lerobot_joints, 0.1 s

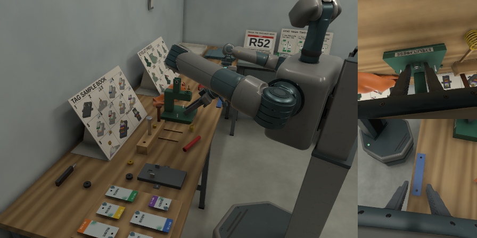R joints 53 58 -46 95 -84 98 -79, 553 -365 44, -15 38 -91, 93 37 0, 50. L joints 98 -6 -120 107 -123 92 -39, 591 -54 41, 67 25 -70, -35 94 0, 36. Torso joints 599. Base. Camera -134 1020 751, 51 -70 -51, -80 -60 3
{"right_j1.pos": 52.6, "right_j2.pos": 57.8, "right_j3.pos": -46.0, "right_j4.pos": 95.4, "right_j5.pos": -84.3, "right_j6.pos": 98.4, "right_j7.pos": -78.9, "right_grip.pos": 39, "left_j1.pos": 98.5, "left_j2.pos": -6.5, "left_j3.pos": -119.5, "left_j4.pos": 107.4, "left_j5.pos": -123.0, "left_j6.pos": 92.5, "left_j7.pos": -38.8, "left_grip.pos": 28, "t1.pos": 599.4, "forward.pos": 0.0, "left.pos": 0.0, "turn_left.pos": 0.0}

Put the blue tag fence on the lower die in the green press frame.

{"right_j1.pos": 52.1, "right_j2.pos": 57.6, "right_j3.pos": -46.2, "right_j4.pos": 95.7, "right_j5.pos": -84.7, "right_j6.pos": 97.8, "right_j7.pos": -78.9, "right_grip.pos": 39, "left_j1.pos": 99.0, "left_j2.pos": -6.8, "left_j3.pos": -118.9, "left_j4.pos": 108.2, "left_j5.pos": -122.2, "left_j6.pos": 93.3, "left_j7.pos": -38.3, "left_grip.pos": 28, "t1.pos": 599.4, "forward.pos": 0.1, "left.pos": 0.0, "turn_left.pos": 0.0}
